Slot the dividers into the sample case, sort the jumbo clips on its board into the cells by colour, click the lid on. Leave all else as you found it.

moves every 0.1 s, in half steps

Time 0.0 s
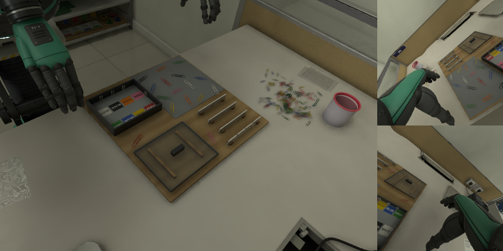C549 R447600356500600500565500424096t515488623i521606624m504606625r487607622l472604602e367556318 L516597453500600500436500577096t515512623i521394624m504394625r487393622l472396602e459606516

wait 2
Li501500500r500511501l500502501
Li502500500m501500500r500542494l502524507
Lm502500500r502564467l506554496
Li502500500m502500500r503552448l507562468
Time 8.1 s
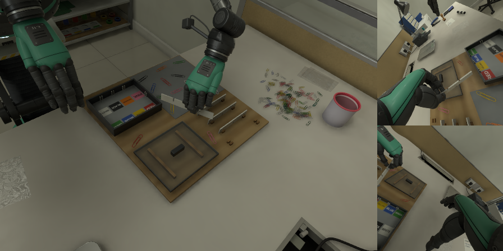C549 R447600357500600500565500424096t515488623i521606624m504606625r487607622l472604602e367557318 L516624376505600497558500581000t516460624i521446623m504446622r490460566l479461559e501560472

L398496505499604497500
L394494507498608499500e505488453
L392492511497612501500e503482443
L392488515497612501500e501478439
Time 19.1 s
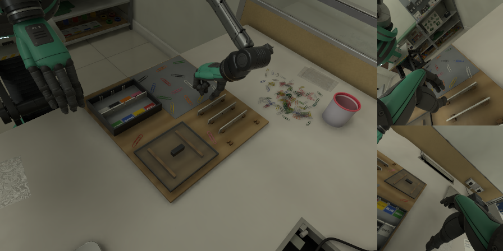C549 R447600356500600500565500424096t515488623i521606624m504606625r487607622l472604602e367557318 L532633398499600500569501428016t515469624i523438625m506438625r490460566l479461559e500560441

L519546503
L504526500
hold
hold
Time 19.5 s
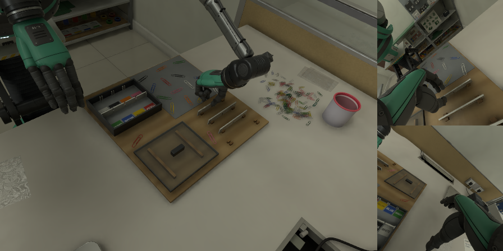C549 R447600356500600500565500424096t515488623i521606624m504606625r487607622l472604602e367557318 L533638398500600500569500428016t515469624i523438625m506438625r490460566l479461559e500564438

hold
L500518500t500499500i500499500
L500536500t500495499i500501500m500502500r500499499l500500499
L500542500t500499500r500499500l500499500
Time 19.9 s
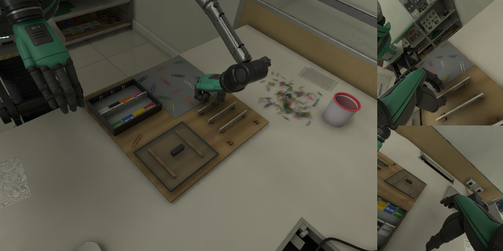C549 R447600356500600500565500424096t515488623i521606624m504606625r487607622l472604602e367557318 L533643398500600500569500428013t515467624i523438625m506438625r490460565l479461559e500565437

L503528499t500499500i501500500m500501500e493500483
L500514500t500495499i500502499m500502499r500500499l500500499e496494486
L500504500t500501500i500499500m500500501r500501500l500501500
Lt500497499i500501500m500502499r500500499
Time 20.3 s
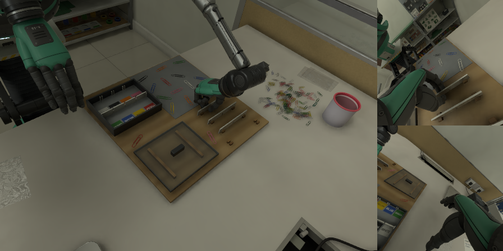C549 R447600356500600500565500424096t515488623i521606624m504606625r487607622l472604602e367557318 L533646398500600500569500428011t515465623i523439625m506440625r490460565l478461559e499565435

Lt501496499i500502500m500503499r500500497l501500498
hold
Lt500498500i499504498m499504498
Lt499498500i499504498m499504498
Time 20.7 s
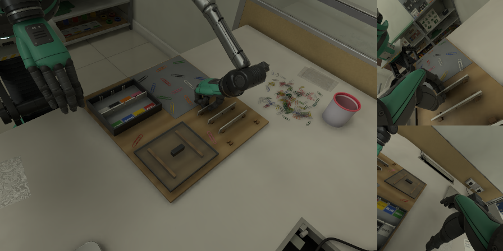C549 R447600356500600500565500424096t515488623i521606624m504606625r487607622l472604602e367557318 L533646398500600500569500428004t516461623i523441624m506443623r490460562l479461557e499565435

Lt500498501i499504499
Lt500497500i499502500m499503499
Li499502499m499504498
Lt500496499i499503499
Li499503499
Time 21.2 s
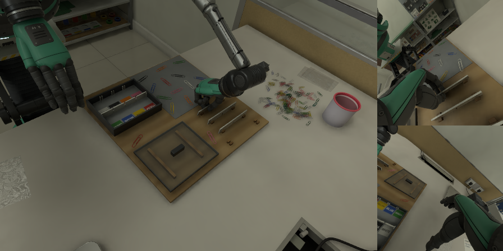C549 R447600356500600500565500424096t515488623i521606624m504606625r487607622l472604602e367557318 L533646398500600500569500428001t515460623i522445623m504445623r490460562l479461557e499566435

Lm500504498
Li499503499
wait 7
L500490500
L498478499
L492452498500496500500
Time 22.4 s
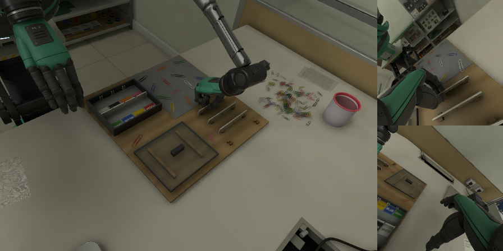C549 R447600356500600500565500424096t515488623i521606624m504606625r487607622l472604602e367557318 L533644398500600500569500428000t515461624i521446623m504446622r490460562l479461557e499564435

L481430497498486499500
L455416494497468501500
L430418490495450504500
L410432486494436506500
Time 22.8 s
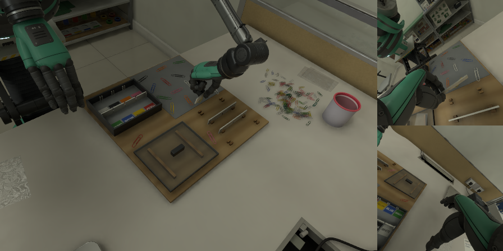C549 R447600356500600500565500424096t515488623i521606624m504606625r487607622l472604602e367557318 L525629397500600498582499443000t515461624i521446623m504447622r490460562l479461557e500555444

L400450483493428505500
L394468482492426502500e496472597
L392480481492424502500
L391490483492422502500
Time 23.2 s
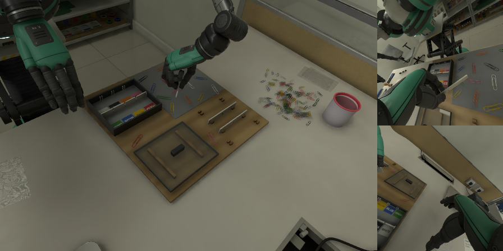C549 R447600356500600500565500424096t515488623i521606624m504606625r487607622l472604602e367557318 L505621393501600493599498489000t515461624i521446623m504447622r490460562l479461557e500549463

L389500482492422502500
L390514480491422500500
L395526480492424498500
L409540483492436498500
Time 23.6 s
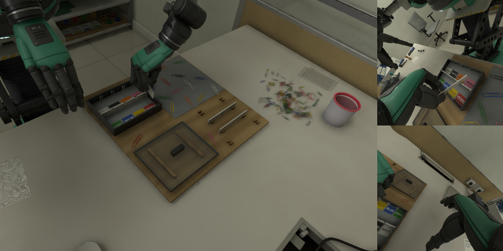C549 R447600356500600500565500424096t515488623i521606624m504606625r487607622l472604602e367557318 L483623390507599491591498541000t515461624i521446623m504447622r490460562l479461557e497551480

L428546487494450499500
L455544492496470500500
L480534496497486501500
L494520499497496501500
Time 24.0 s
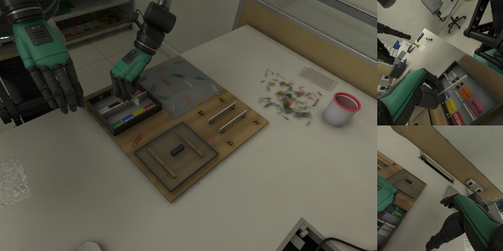C549 R447600356500600500565500424096t515488623i521606624m504606625r487607622l472604602e367557318 L473631388509599490579499561000t515461624i521446623m504447622r490460562l479461557e497552482

L498508499
L500502500
hold
hold
hold
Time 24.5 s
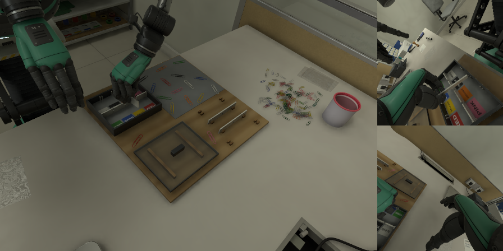C549 R447600356500600500565500424096t515488623i521606624m504606625r487607622l472604602e367557318 L473632388509599489579499562000t515461624i521446623m504447622r490460562l479461557e497552482

L499502497510496498500
L501506494520494497500
L500508491524494497500
L499508493522496498500
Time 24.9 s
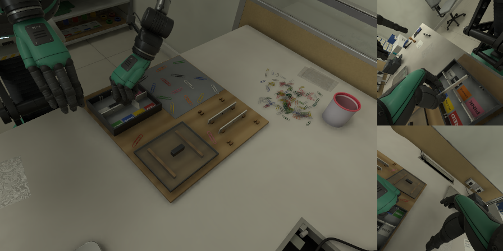C549 R447600356500600500565500424096t515488623i521606624m504606625r487607622l472604602e367557318 L473634387511599500577491563000t515461624i521446623m504447622r490460562l479461557e497547475

L498504499514496499500
R499498502 L496502507
L496502507
L497504505
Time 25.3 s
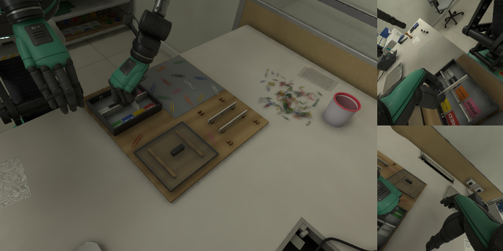C549 R447600356500600500565500424096t515488623i521606624m504606625r487607622l472604602e367557318 L473635388512599507576487564000t515461624i521446623m504447622r490460562l479461557e497544471

L499508502
L500510500
L500508500
L498504499
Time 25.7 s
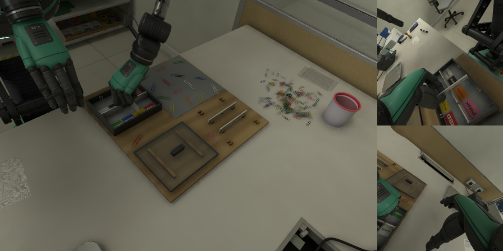C549 R447600356500600500565500424096t515488623i521606624m504606625r487607622l472604602e367557318 L473636388511599507576487564000t515461624i521446623m504447622r490460562l479461557e497545470

L496502498
L497502496
L497502496
L496502498
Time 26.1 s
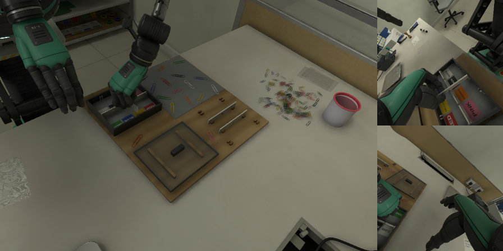C549 R447600356500600500565500424096t515488623i521606624m504606625r487607622l472604602e367557318 L472637387512599507576487564000t515461624i521446623m504447622r490460562l479461557e498545469

L499502502
L501502503
hold
hold
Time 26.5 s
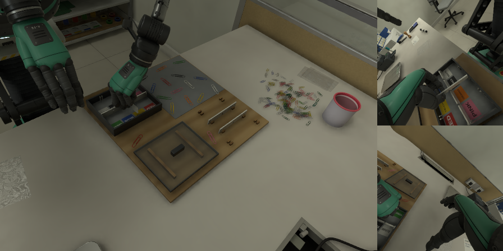C549 R447600356500600500565500424096t515488623i521606624m504606625r487607622l472604602e367557318 L472637388512599507576487564000t515461624i521446623m504447622r490460562l479461557e498545469

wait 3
L502502501503500504500
L502504501505500507500
L502506501507500508500
L500504500508498506500
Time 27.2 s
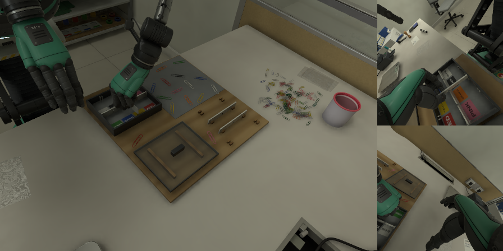C549 R447600356500600500565500424096t515488623i521606624m504606625r487607622l472604602e367557318 L472638388508599510576488564000t515461624i521446623m504447622r490460562l479461557e498546468

L503506499508498506500
L501506498507498508500
L501506498505500507500
hold
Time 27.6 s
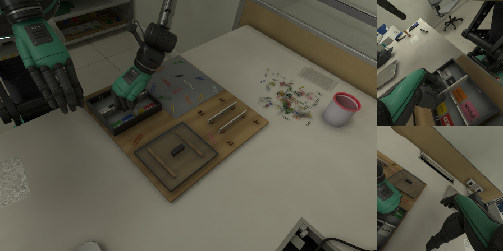C549 R447600356500600500565500424096t515488623i521606624m504606625r487607622l472604602e367557318 L473639388503599515576488564000t515461624i521446623m504447622r490460562l479461557e499548466

L498502499502502501500
L498502499502502501500
L499502497502504501500
hold
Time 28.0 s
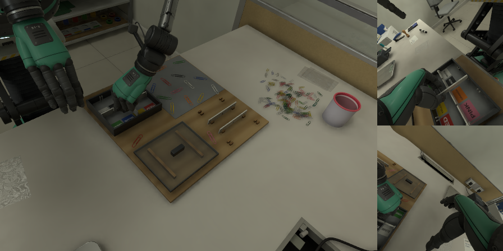C549 R447600356500600500565500424096t515488623i521606624m504606625r487607622l472604602e367557318 L472640388502599516577488562000t515461624i521446623m504447622r490460562l479461557e499548464

hold
L502500501502498501500i500504499
L501500503502496501500m500502500
L501500503i500504498
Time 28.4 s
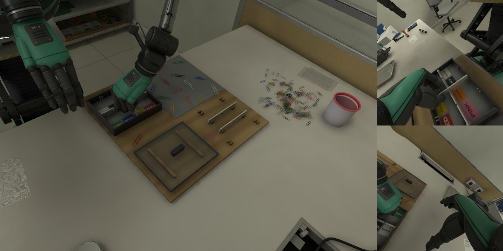C549 R447600356500600500565500424096t515488623i521606624m504606625r487607622l472604602e367557318 L473640388502599517577488563000t515461624i521446623m504447622r490460562l479461557e499548464

hold
L500500500m501503499
Lm501504498
hold
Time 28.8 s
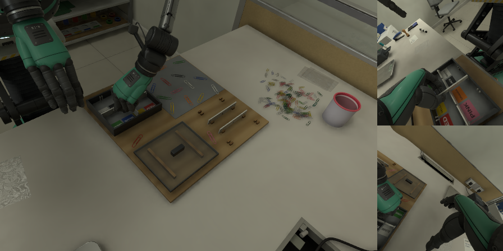C549 R447600356500600500565500424096t515488623i521606624m504606625r487607622l472604602e367557318 L473640388502599517577488563000t515461624i521446622m505447622r490460562l479461557e499548464

hold
L497500496504502497500
L497502494506502492500
L498504495506500492500e494480472
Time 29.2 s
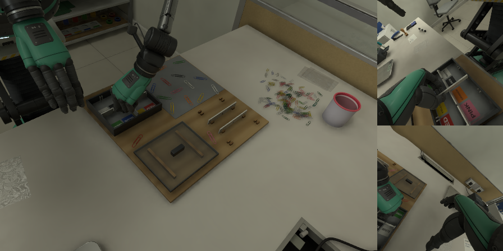C549 R447600357500600500565500424096t515488623i521606624m504606625r487607622l472604602e367557318 L472641387504598519577485562000t515462624i521447622m505448622r490460562l479461557e499547462

L499504497
L500502500500500500500
L501502503
L503500504i500502500m500504498
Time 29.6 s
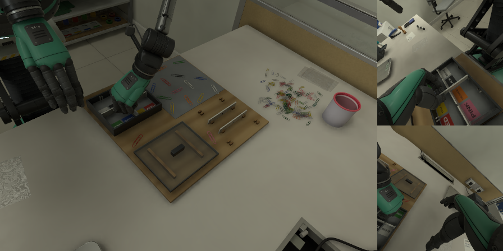C549 R447600357500600500565500424096t515488623i521606624m504606625r487607622l472604602e367557318 L473641387506598520577483562000t515462624i521447622m505448622r490460562l479461557e499546460

L502500505
L501502503
Li500503499
L500504500i500504498m500503498
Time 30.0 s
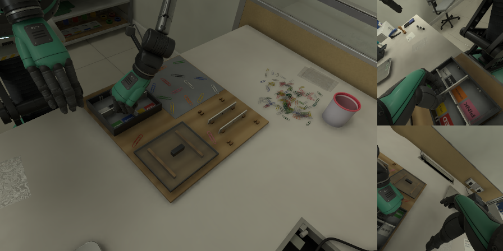C549 R446600356500600500565500424096t515488623i521606624m504606625r487607622l472604602e367557318 L473641387505598520577483562000t515462624i521447623m505448622r490460562l479461557e499546460

hold
L500504500
L500504500
hold
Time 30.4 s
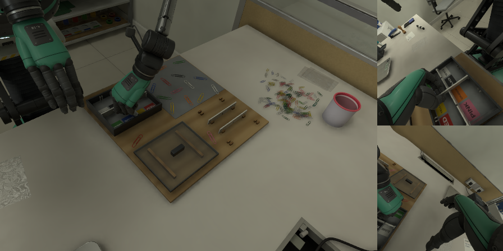C549 R447600356500600500565500424096t515488623i521606624m504606625r487607622l472604602e367557318 L473642387505598520577483562000t515462624i521447622m505448622r490460562l479461557e499546460

L500500500
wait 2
Lt500497499i500502499m500501499
Lt500499500i500500501m500501500
Lt500501500i500499500m500499500
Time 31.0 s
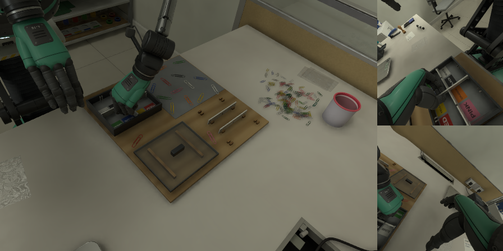C549 R447600356500600500565500424096t515488623i521606624m504606625r487607622l472604602e367557318 L473642387505598520577483562000t515462624i522447623m505448622r490460562l479461557e499546460

Lt500502500i500498500m500498500
Lt500502500i500498500m500497500
Lt500503500i500497500m500497500
Lt500505500i500496501m500496501r500500501l500500501
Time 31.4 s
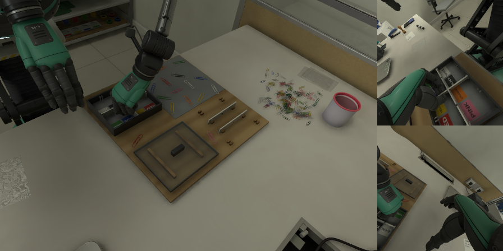C549 R447600356500600500565500424096t515488623i521606624m504606625r487607622l472604602e367557318 L473642387505598520577483562005t515465624i522444623m505445622r490460562l479461557e499546460

Li501495502m501495502r500500502l500500502
Li502496502m501495503
Li502497501m501496502r500500502l500500502
Li501498501m500497501r500500502
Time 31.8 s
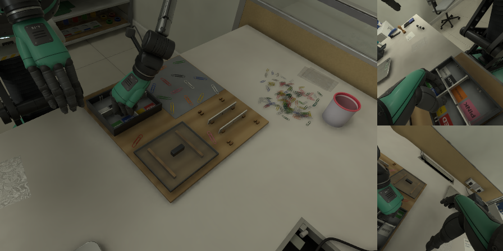C549 R447600356500600500565500424096t515488623i521606624m504606625r487607622l472604602e367557318 L473642387505598520577483562015t515469624i523439625m506439625r490460565l479461559e499546460

hold
hold
L500488500i500499500
L500472500
L506444501500496500500
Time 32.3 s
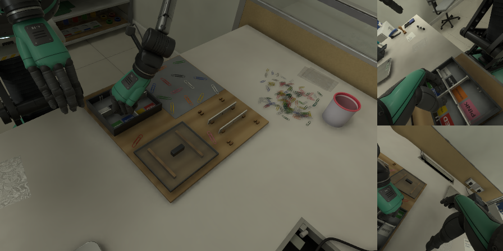C549 R447600356500600500565500424096t515488623i521606624m504606625r487607622l472604602e367557318 L473640387505598520577483562016t515469624i524437625m506437625r490460566l479461559e499545461

L516422504500490500500
L539410507497474501500
L563410513495460502500e480488576
L585424515493448501500
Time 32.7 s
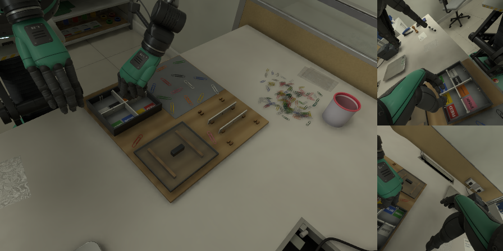C549 R447600356500600500565500424096t515488623i521606624m504606625r487607622l472604602e367557318 L480624388502598519566485574017t515469624i524437625m506437625r490460566l479461559e496542473

L595440517493442501500
L602460518494436499500
L606472518494434499500
L608482519493434496500
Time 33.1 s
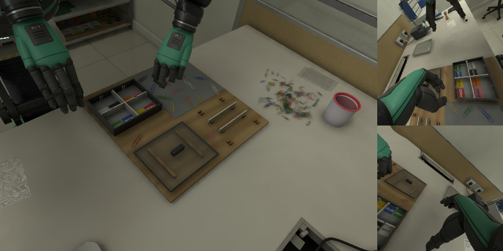C549 R447600356500600500565500424096t515488623i521606624m504606625r487607622l472604602e367557318 L500614391495599513529489595017t515469624i524437625m506437625r490460566l479461559e493545486

L608492519494434494500e486502531
L606502518495432493500e487488516
L606510518495432493500e488474501
L604520517495434493500
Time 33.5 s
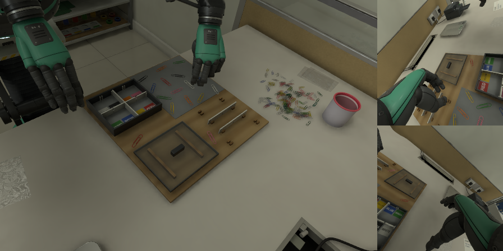C549 R447600356500600500565500424096t515488623i521606624m504606625r487607622l472604602e367557318 L521614394493600505483494598017t515469624i524437625m506437625r490460566l479461559e490544490

L604532517496436491500
L599550514497438489500
L591564512498442490500e505446419
L572576509498454492500e509454403
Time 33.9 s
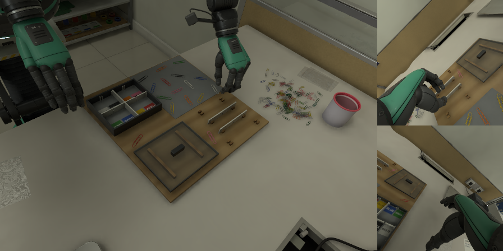C549 R447600357500600500565500424096t515488623i521606624m504606625r487607622l472604602e367557318 L538622396496600501447497585017t515469624i524437625m506437625r490460566l479461559e490537481

L551580507499468493500e513474403
L528570503500482496500e513494428
L511550501e514508457
L503528499e508510484
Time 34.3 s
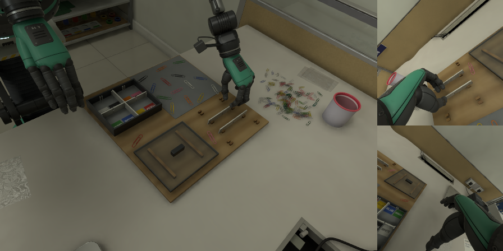C549 R447600356500600500565500424096t515488623i521606624m504606625r487607622l472604602e367557318 L548637398499600500431499572017t515469624i524437625m506437625r490460566l479461559e493535468

Le504506497
hold
hold
L500500500
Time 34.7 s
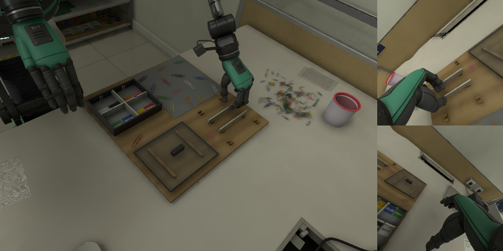C549 R447600356500600500565500424096t515488623i521606624m504606625r487607622l472604602e367557318 L548638397499600500431499572017t515469624i524437625m506437625r490460566l479461559e494536468

hold
hold
L499516502t500499500i500501500e507514504
L499530502t500495499i500503500m500502500r500500499l500500499e513526505
L499536502t500498500i500502500m500501500r500500501l501500500e513528505
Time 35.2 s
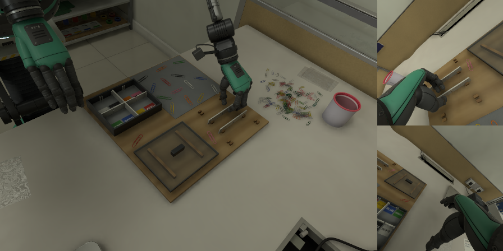C549 R447600356500600500565500424096t515488623i521606624m504606625r487607622l472604602e367557318 L548642398499600500431499572013t515467624i524439625m506438625r490460566l478461559e495538468

L502524501499500502500t500498500r499500500e510522503
L499514502t500495499i500503499m500502499r500500498l500500499e506514501
Lt500499500i500501500m501500500r500500499l500500501e503506504
Lt500502500m500501500r500500501l500500501
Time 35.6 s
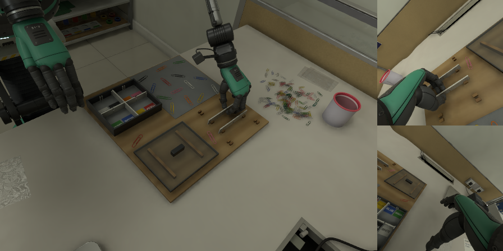C549 R447600356500600500565500424096t515488623i521606624m504606625r487607622l472604602e367557318 L548645398498600500431499572008t515463624i524441625m506440624r490460565l479461559e496541469

Lm500500501
Li500499500r500500501
Lt500496500i499504499m499504498
Lt500496500m499504498
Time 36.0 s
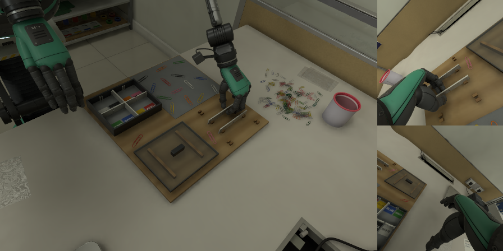C549 R447600356500600500565500424096t515488623i521606624m504606625r487607622l472604602e367557318 L548645398498600500431499572008t515465624i523442625m505441624r490460566l479461560e496541469

Lt500496500i499504499m499504498
Lt500494499i499504499m499503499
Lt501494499i499504499m499503499
Lt501494499i499504499m500503499
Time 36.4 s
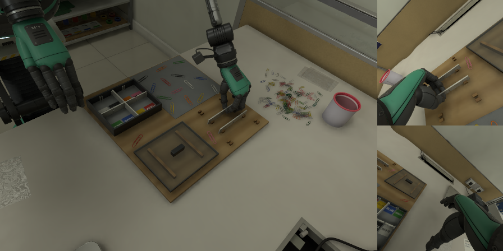C549 R447600356500600500565500424096t515488623i521606624m504606625r487607622l472604602e367557318 L548645398498600500431499572000t516461624i522445624m504445623r490460566l479461560e496541469

Lt501493498i499504498m500503498
Lt501492497m500504498
Li499504498
hold
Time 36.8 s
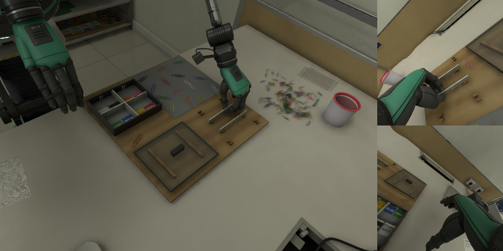C549 R447600356500600500565500424096t515488623i521606624m504606625r487607622l472604602e367557318 L548645398498600500431499572000t516460623i521446624m504446622r490460566l479461560e496541469

Lt501493498
hold
hold
L500490500
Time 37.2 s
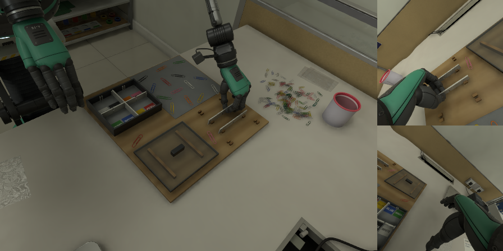C549 R447600356500600500565500424096t515488623i521606624m504606625r487607622l472604602e367557318 L548645398498600500431499572000t515460624i521446624m504446622r490460566l479461560e496541469

L500478500
L495454502501504498500
L484432500501510498500
L460414499503526499500
